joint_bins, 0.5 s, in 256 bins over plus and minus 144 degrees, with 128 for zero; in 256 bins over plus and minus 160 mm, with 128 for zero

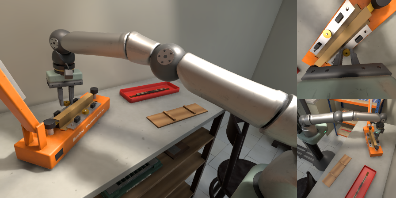R joints -11 73 32 28 -31 82 -145, 739 233 99, 2 0 -100, 16 99 1, 23. Torso joints 547. Base. Camera 107 484 465, 59 -67 -45, -70 -71 13

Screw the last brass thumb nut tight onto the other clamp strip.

128 128 128 129 128 127 128 0 128 128 128 128
